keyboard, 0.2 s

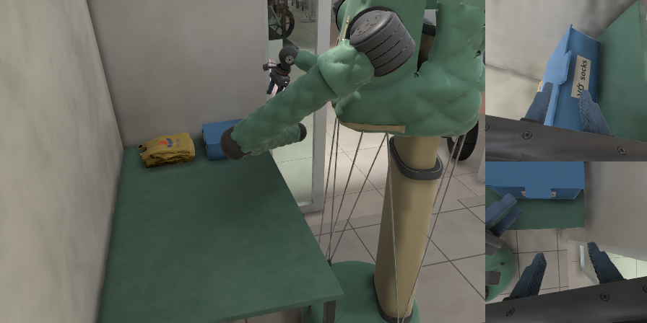R 96 700 1812, -37 92 11, -34 -24 91, 60. L 15 832 1698, -82 19 54, 26 96 5, 39. Base. Camera 923, -3 50 86, 100 7 0

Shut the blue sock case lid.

L> d7 s11 z2
